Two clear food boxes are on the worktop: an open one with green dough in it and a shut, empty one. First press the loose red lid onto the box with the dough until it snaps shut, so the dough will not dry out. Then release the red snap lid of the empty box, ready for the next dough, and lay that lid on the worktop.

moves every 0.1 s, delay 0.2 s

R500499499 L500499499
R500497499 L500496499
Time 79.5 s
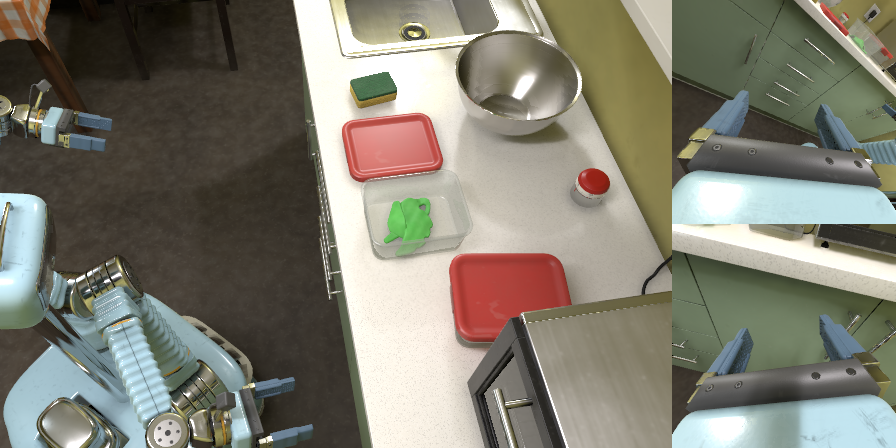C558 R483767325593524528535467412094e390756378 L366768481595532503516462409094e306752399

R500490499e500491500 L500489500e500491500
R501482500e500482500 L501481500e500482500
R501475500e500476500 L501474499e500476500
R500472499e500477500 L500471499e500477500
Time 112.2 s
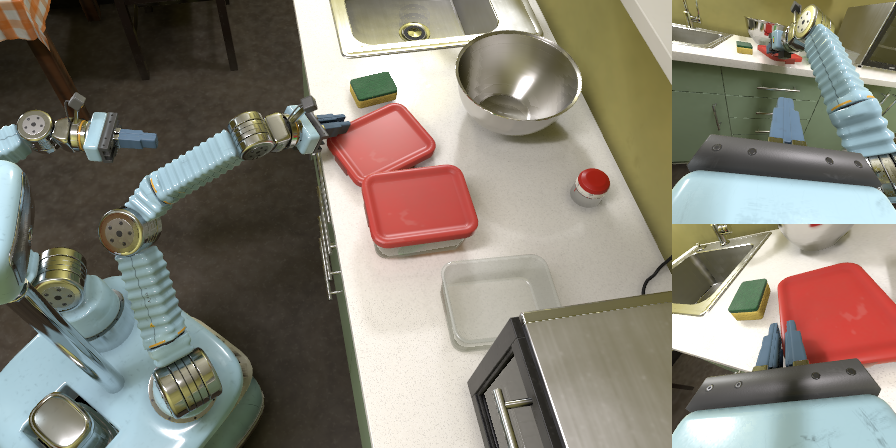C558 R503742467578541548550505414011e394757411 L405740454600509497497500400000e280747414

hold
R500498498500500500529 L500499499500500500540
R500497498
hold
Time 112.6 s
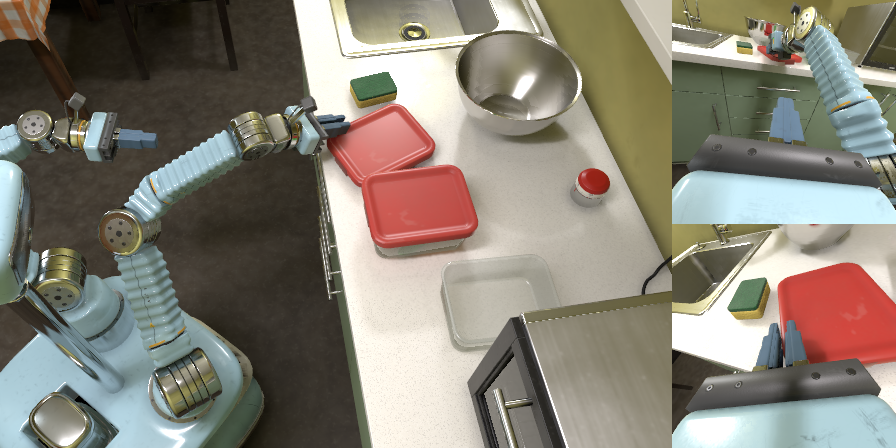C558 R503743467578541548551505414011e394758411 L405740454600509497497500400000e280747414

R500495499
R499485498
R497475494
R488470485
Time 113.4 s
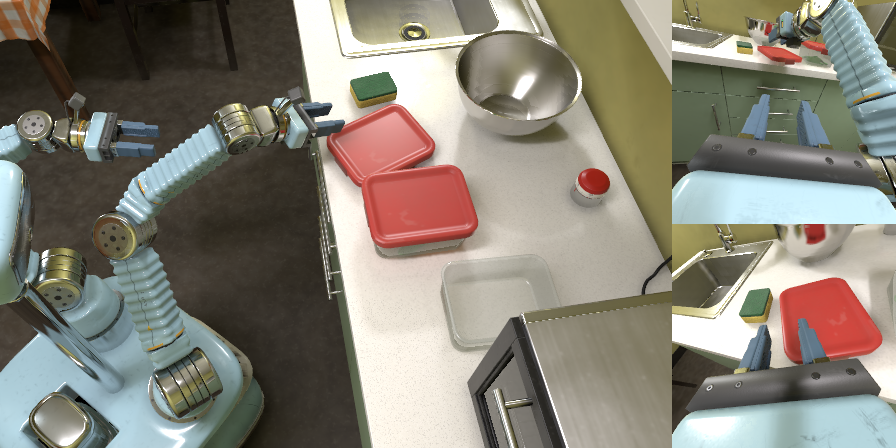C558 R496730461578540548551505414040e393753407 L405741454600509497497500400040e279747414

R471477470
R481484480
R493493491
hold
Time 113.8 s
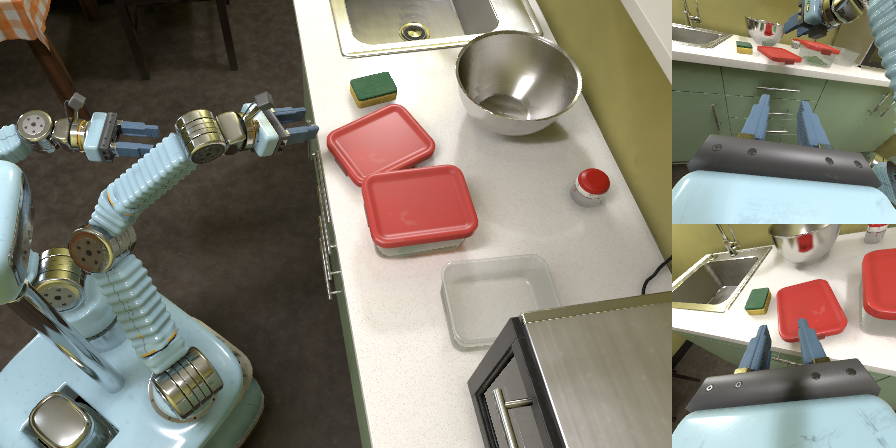C558 R484721449578540548551505414040e384751399 L405740454600509497497500400040e280747414

hold
hold
hold
hold
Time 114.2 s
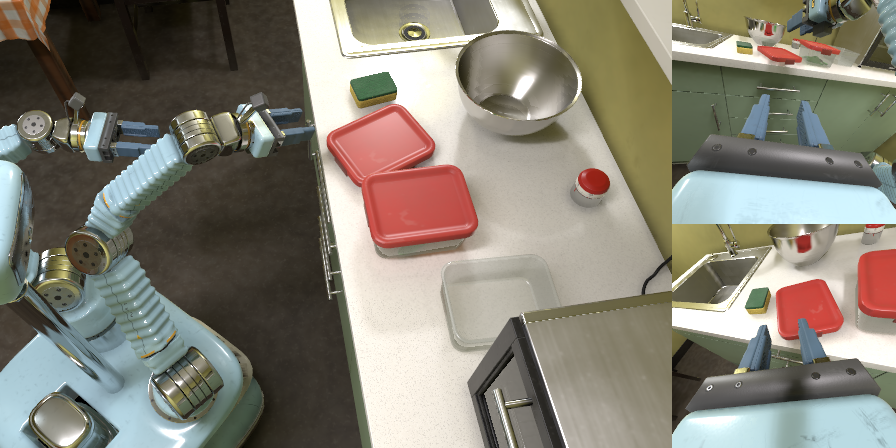C558 R483720448578540548550505414040e383750398 L405740454600509497497500400040e280747414

L500499498
hold
hold
hold
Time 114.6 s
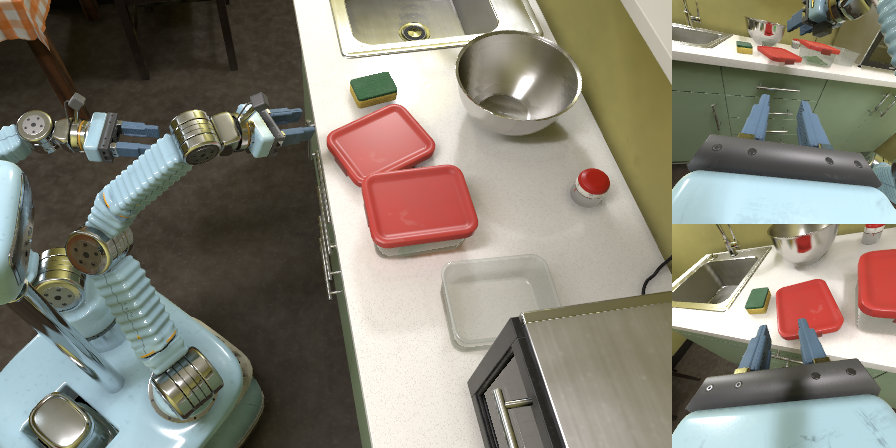C558 R483720448578541548550505414040e384750398 L405741454600509497497500400040e280747414

done
